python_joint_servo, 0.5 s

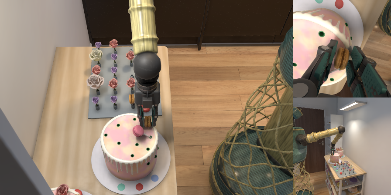R joints 120 48 34 120 -88 -43 7, 637 -242 192, 10 16 -98, -82 57 1, 29. Torso joints 801. Camera 1009 277 1169, -34 -49 -80, -82 58 0
arm.servo_j([2.102, 0.846, 0.600, 2.099, -1.537, -0.744, 0.114])
arm.gripper.move(0.029)
torso.move(0.801)

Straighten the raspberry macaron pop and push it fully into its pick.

arm.servo_j([2.170, 0.866, 0.632, 2.094, -1.385, -0.833, 0.120])
torso.move(0.802)
